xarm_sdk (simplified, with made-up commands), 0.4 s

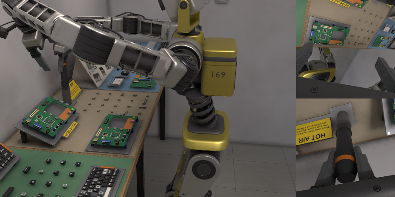R 631 -241 1041, 21 0 -98, 0 100 0, 29. L 475 180 1243, -9 -54 -83, 16 -83 53, 110. Base. Camera -37 1197 1569, 17 -90 -41, -98 -18 -2
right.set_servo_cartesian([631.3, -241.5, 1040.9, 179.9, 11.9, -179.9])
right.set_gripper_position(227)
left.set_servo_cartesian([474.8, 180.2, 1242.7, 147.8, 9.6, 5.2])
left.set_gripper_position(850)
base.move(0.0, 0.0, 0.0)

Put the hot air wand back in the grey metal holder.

right.set_servo_cartesian([631.0, -240.9, 1029.4, 179.9, 12.0, -179.8])
right.set_gripper_position(0)
left.set_servo_cartesian([474.5, 180.4, 1242.9, 147.8, 9.6, 5.2])
